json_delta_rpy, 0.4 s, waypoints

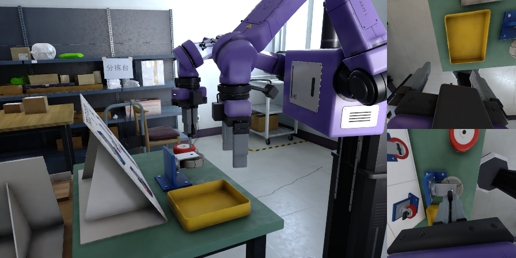R 513 70 162, 1 1 -100, -88 -47 -1, 9. L 436 305 165, 0 0 -100, 0 -100 0, 94. Camera 575 875 385, -9 -96 -27, -99 10 -3

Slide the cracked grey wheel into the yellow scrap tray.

{"right": {"position": {"x": 25.7, "y": -86.9, "z": 14.4}, "rotation": {"roll": -0.2, "pitch": 0.5, "yaw": 0.0}, "grip": 0.01}, "left": {"position": {"x": 6.1, "y": -16.9, "z": -1.0}, "rotation": {"roll": 0.0, "pitch": 0.0, "yaw": 1.0}}}
